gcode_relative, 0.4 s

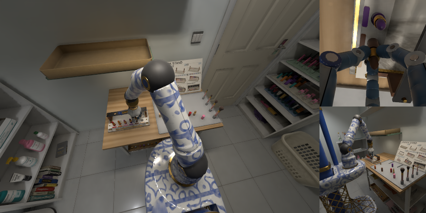R 441 231 79, 2 7 -100, 94 -34 -1, 10, tips 0 -12 146, 12 7 146, -11 6 146. Base. Head -11 54. Camera 12 137 771, 58 -12 -80, -20 -98 0

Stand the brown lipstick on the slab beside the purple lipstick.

G91 G1 X0.1 Y0.1 Z-8.5 A0.0 B0.0 C0.0 S0.0
